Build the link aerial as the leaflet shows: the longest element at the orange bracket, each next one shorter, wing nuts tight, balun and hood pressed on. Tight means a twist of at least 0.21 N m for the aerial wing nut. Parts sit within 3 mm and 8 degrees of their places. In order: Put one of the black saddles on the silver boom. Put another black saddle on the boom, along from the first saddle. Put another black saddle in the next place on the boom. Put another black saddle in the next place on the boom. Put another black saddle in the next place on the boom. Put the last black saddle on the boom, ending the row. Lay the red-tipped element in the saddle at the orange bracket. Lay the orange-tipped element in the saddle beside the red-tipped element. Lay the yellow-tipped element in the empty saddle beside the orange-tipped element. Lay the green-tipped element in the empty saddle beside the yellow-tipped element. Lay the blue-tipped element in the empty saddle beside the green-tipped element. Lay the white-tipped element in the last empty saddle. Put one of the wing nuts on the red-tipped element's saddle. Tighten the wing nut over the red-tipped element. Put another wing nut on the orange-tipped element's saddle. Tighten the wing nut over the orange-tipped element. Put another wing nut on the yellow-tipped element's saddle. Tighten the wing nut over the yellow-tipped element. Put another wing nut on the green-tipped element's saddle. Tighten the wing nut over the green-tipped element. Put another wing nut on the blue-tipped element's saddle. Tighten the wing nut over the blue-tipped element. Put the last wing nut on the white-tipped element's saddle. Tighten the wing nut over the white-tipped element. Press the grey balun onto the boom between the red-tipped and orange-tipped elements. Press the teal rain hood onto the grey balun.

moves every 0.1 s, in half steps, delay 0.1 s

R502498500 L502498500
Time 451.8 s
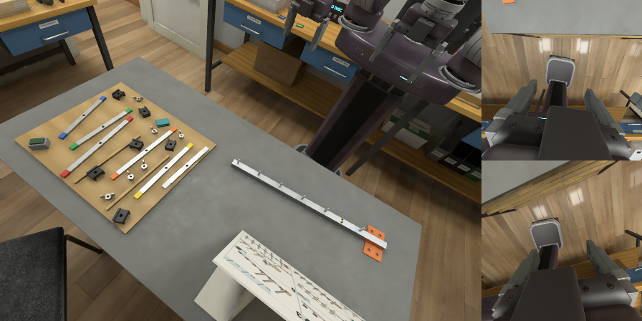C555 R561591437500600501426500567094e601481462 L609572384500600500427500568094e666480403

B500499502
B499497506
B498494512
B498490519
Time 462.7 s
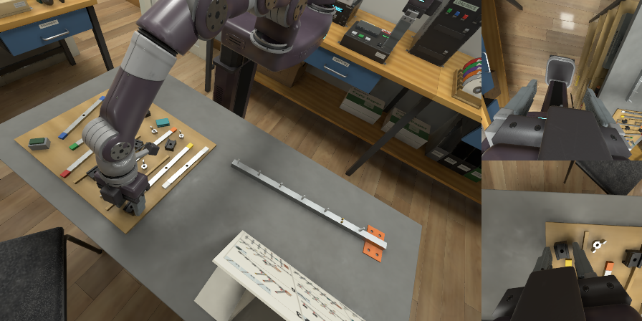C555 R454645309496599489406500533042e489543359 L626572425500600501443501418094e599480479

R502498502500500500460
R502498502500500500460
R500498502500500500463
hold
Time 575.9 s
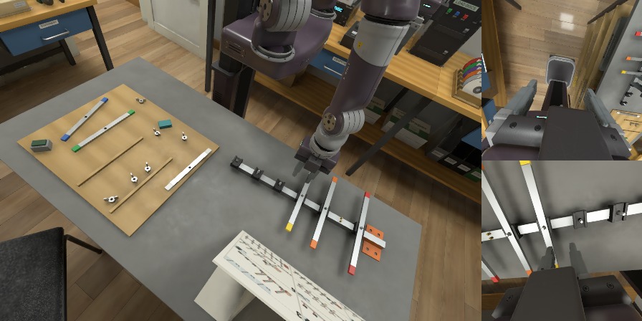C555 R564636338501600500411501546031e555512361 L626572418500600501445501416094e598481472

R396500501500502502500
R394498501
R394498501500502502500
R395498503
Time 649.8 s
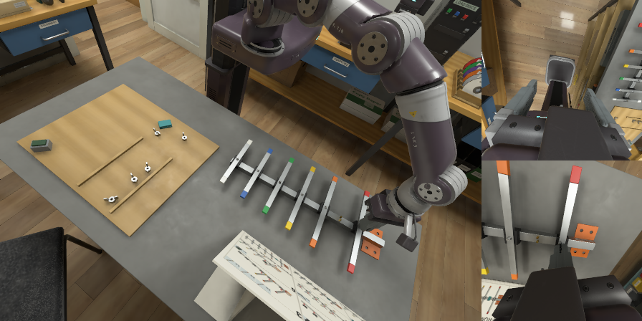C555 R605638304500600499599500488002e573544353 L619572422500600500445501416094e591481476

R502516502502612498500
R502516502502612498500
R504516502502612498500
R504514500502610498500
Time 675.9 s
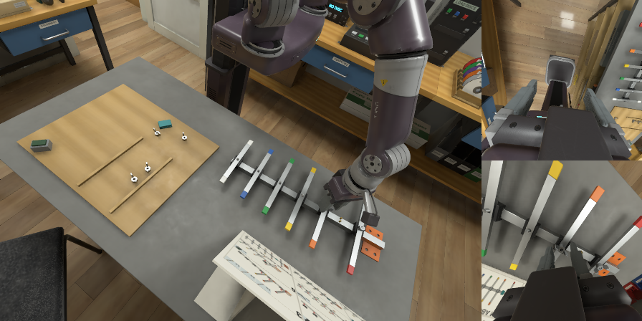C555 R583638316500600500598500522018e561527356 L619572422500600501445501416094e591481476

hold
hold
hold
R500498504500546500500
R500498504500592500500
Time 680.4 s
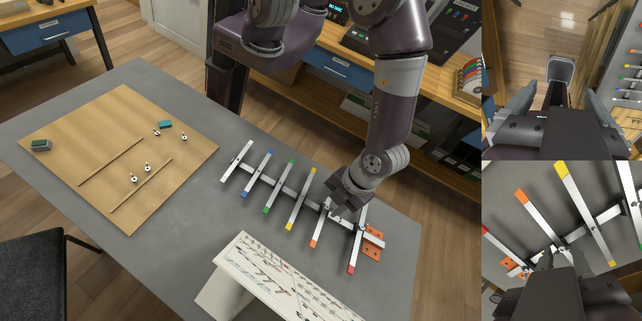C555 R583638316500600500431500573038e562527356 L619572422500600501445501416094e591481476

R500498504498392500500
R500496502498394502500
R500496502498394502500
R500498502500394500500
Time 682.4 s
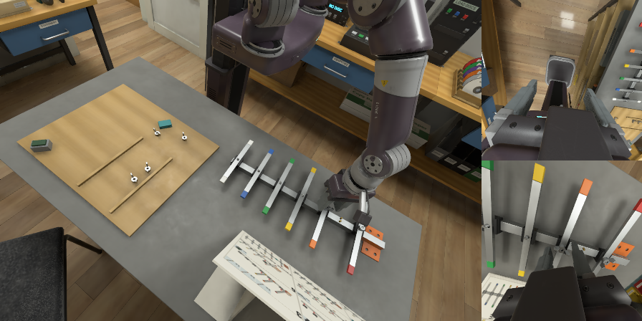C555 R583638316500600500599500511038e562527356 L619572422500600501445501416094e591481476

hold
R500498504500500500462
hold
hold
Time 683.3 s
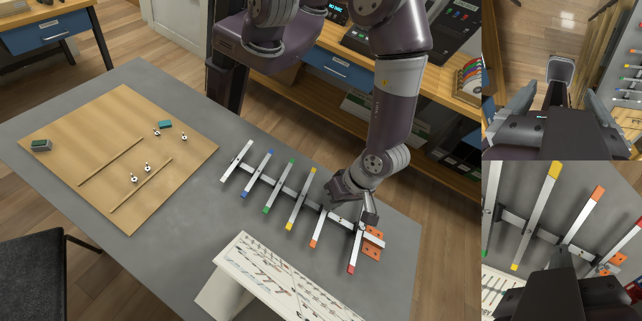C555 R583638316499600500598501521002e562527356 L619572422500600501445501416094e591481476

R500498502500604500500
R500498502502608500500
R500498502502608498500
R500498502500606498500
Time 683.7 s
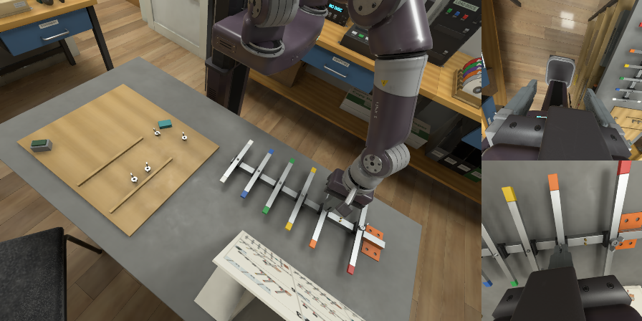C555 R583638316500600500586500449002e562527356 L619572422500600501445501416094e591481476

R500498502500608500500
R500498502502608498500
R500498502502608498500
R500498502500606498500
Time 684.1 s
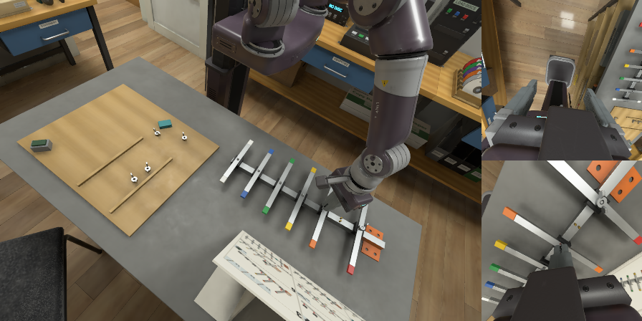C555 R582638316499600500531500405002e562527356 L619572422500600501445501416094e591481476

R500498502500606498500
R500498502500608498500
R500498502500606498500
R500498502500606498500
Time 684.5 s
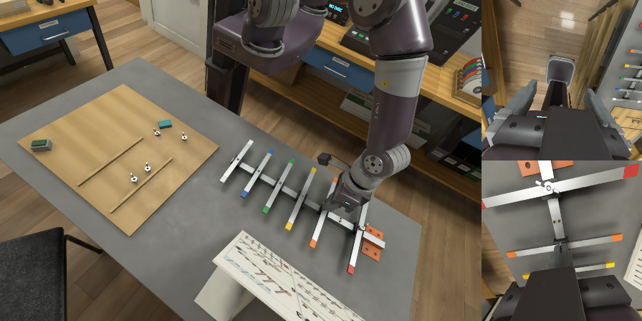C555 R582638316499600500453500412002e562527356 L619572422500600501445501416094e591481476

R500498502500608498500
R500498502500608498500
R500498502500606498500
R500498502500606500500
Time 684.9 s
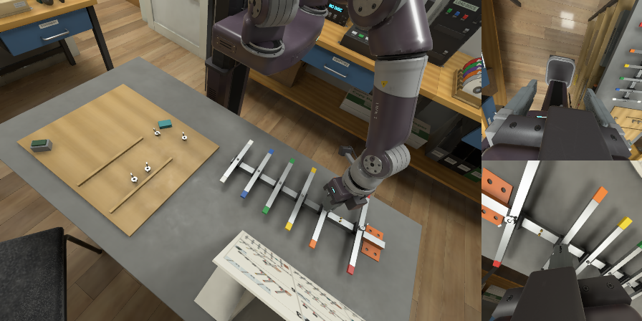C555 R583638316500600500401500484002e562527356 L619572422500600501445501416094e591481476

R500498502500608500500
R500498502500608500500
R500498502500608498500
R500498502500608498500
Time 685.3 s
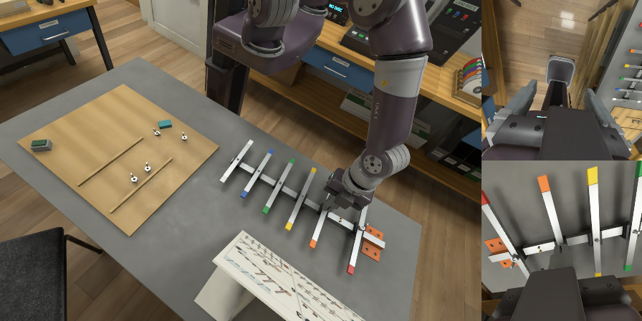C555 R583638316499600500421499561002e562527356 L619572422500600501445501416094e591481476

R500498502500606498500
R500498502500606498500
R500498502500608498500
R500498502500608498500
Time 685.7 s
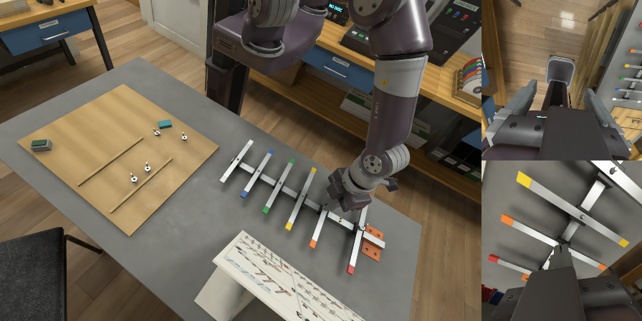C555 R583638316500600500489500599002e562527356 L619572422500600501445501416094e591481476

R500498502500606498500
R500498502500600498536
R500498502500562498500
hold
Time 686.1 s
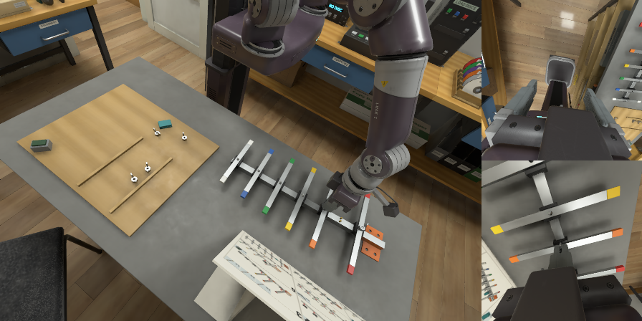C555 R583638316500600500563500577011e562527356 L619572422500600501445501416094e591481476

R500496504500504500500
R500496504500492500500
R500498502498454500500
R500498502498414500500
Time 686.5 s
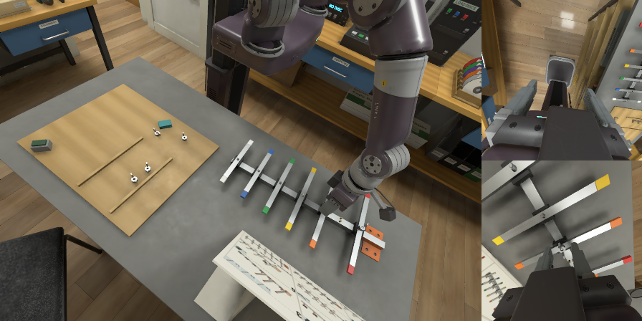C555 R583638316500600500570500572038e562527356 L619572422500600501445501416094e591481476

R500498502498396500500
R500498502498392500500
R498498504500392500500
R498496504500394502500
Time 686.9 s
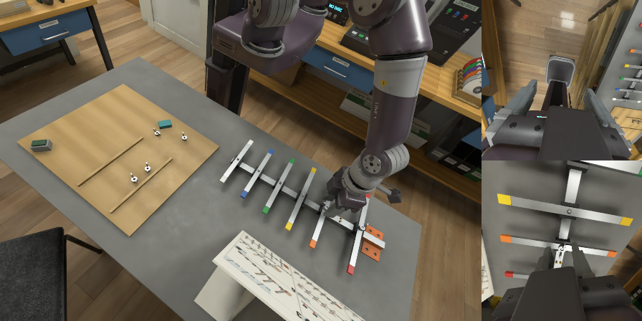C555 R583638316500600500504500600038e562527356 L619572422500600501445501416094e591481476

R500496502498394500500
R500498502498392500500
R500498502500392500500
R500498504500394500500
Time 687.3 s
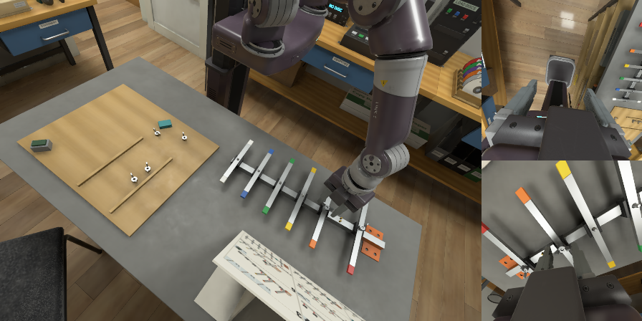C555 R583638316500600500430500571038e562527356 L619572422500600501445501416094e591481476

R500498504498394500500
R500498502498392502500
R500498502498392502500
R498498502500392500500
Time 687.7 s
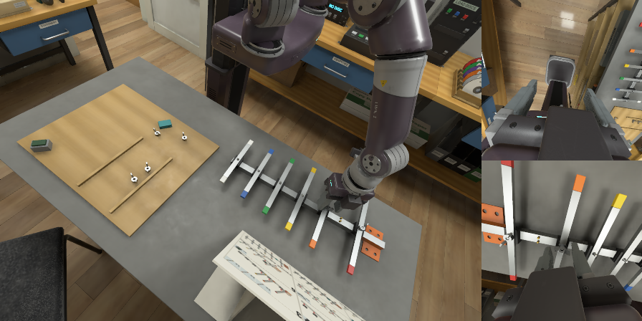C555 R583638316500600500400500498038e562527356 L619572422500600501445501416094e591481476

R498496502500394500500
R500496502498394500500
R500498504498392502500
R500498504498392502500
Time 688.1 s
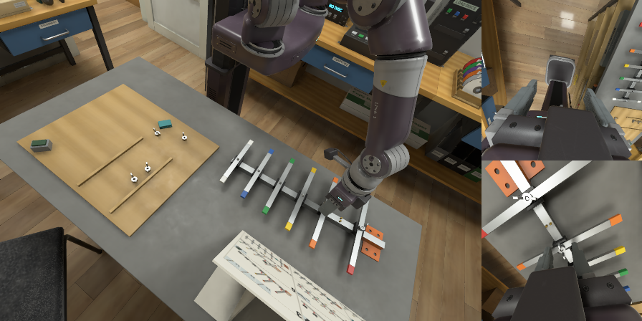C555 R583638316500600500433500426038e561527356 L619572422500600501445501416094e591481476

R500498502500392500500
R500498502500394500500
R498498502498394500500
R500496502498392500500
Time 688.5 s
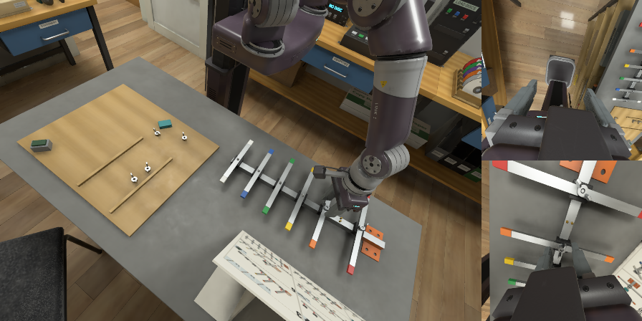C555 R583638316500600500508500400038e562527356 L619572422500600501445501416094e591481476

R500496504498392500500
R500498504498394500500
R500498502498394502500
R500498502498392502500
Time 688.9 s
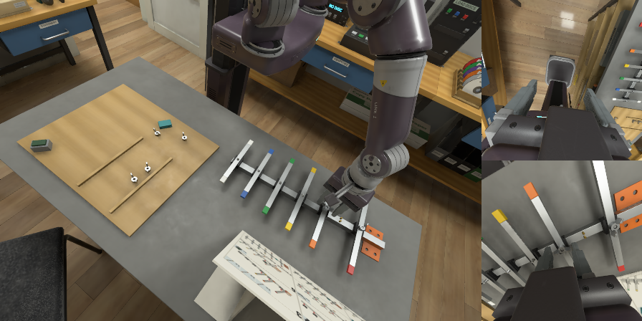C555 R583638317500600500578500438038e561527356 L619572422500600501445501416094e591481476

R500498502500392500500
R498498502500402500500
R498496502498438500500
R500496502498478500500
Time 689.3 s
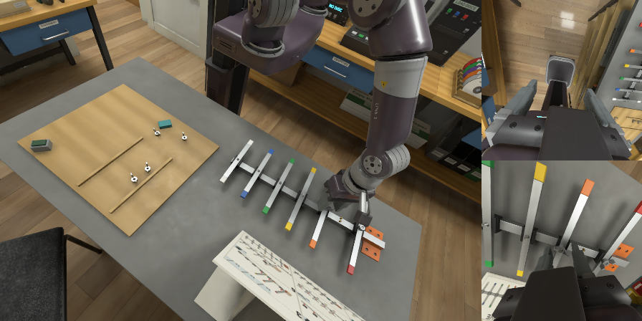C555 R583638316500600500599500513038e562527356 L619572422500600501445501416094e591481476

hold
R500498504500500500462
hold
hold
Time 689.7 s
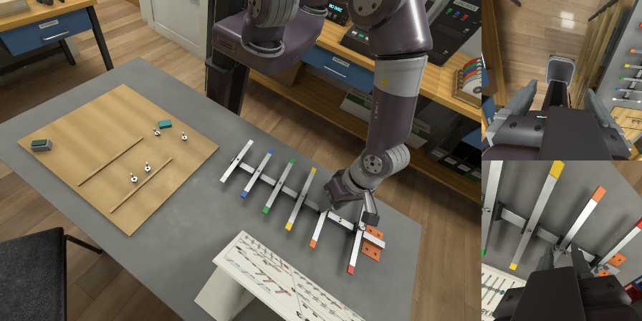C555 R583638316500600500597500523022e562527356 L619572422500600501445501416094e591481476

hold
hold
hold
R500500502500526498500
R500506502500570498500
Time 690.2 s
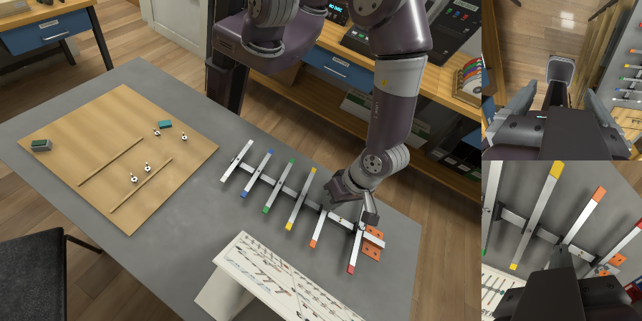C555 R583638316500600500597500523002e562527356 L619572422500600501445501416094e591481476

R500512502500600500500
R500514502502610500500
R500514502502612500500
R500514502502612498500
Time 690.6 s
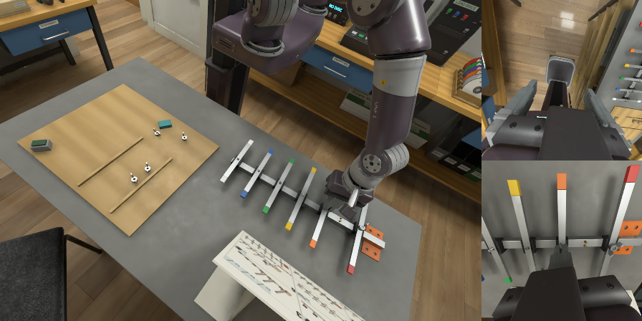C555 R583638316500600499595500468002e562527356 L619572422500600500445500416094e591481476

R500514502502612498500
R500516502502610498500
R500514502502612498500
R500514502502612498500
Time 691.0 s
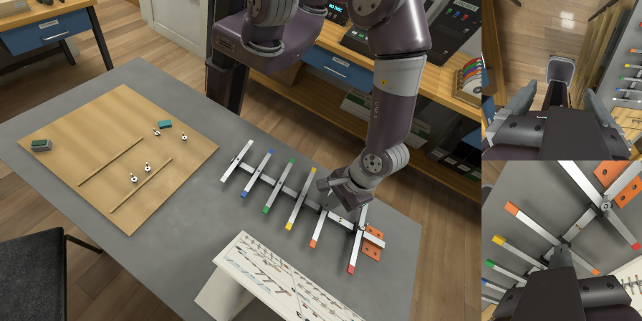C555 R582638316499600499530499405002e562527356 L619572422500600500445500416094e591481476

R500514502502612496500
R500514502500610496500
R500514500500612498500
R500514500502612498500
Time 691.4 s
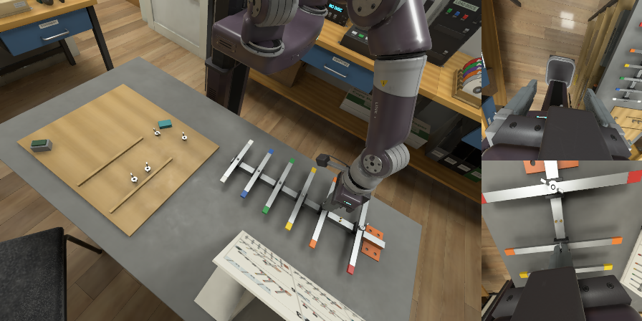C555 R582638317499600500458499409002e562527356 L619572422500600500445500416094e591481476

R500514500500612498500
R500514500500610498500
R500514500500610498500
R500514500500612498500
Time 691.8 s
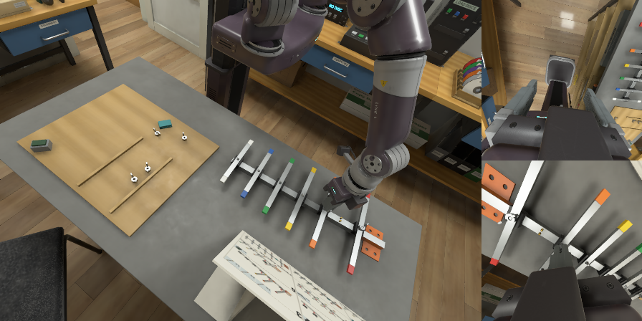C555 R583638317500600500402500480002e562528356 L619572422500600500445500416094e591481476

R500514500500600498500
R500512500502580500500
R500512500502568500500
R500514500500564498500
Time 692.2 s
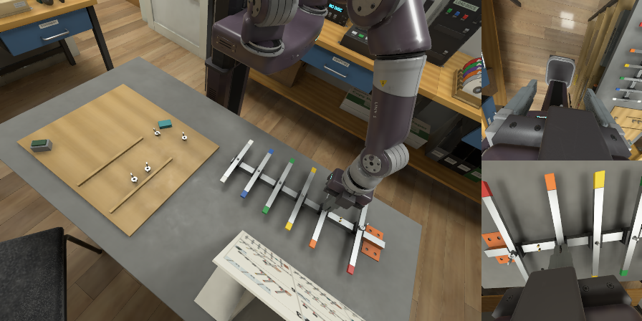C555 R583639317499600500413500550002e562528356 L619572422500600500445500416094e591481476

R500514500500562498500
R500514500500562498500
R500514500502550498500
R498514500502526498500
